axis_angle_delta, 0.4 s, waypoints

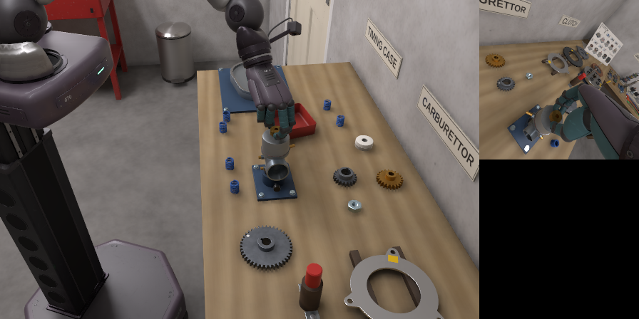R 557 93 157, -1 0 -100, 70 -71 -1, 20, tips 15 29 124, 24 64 125, 6 64 125, -10 43 56, -22 42 51. Base. Camera 714 -616 687, -24 72 -65, 95 31 -2

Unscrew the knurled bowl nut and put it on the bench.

position: 0.1 0.1 0.3; rotation: -0.01 0.00 -1.00 52.0; gripper: 3.4; thumb: 0.0 -0.7 0.0; index: 0.0 0.7 0.0; middle: 0.0 0.7 0.0; ring: 0.0 -0.1 0.4; little: 0.0 -0.1 0.4
base: 0.0 0.0 0.0
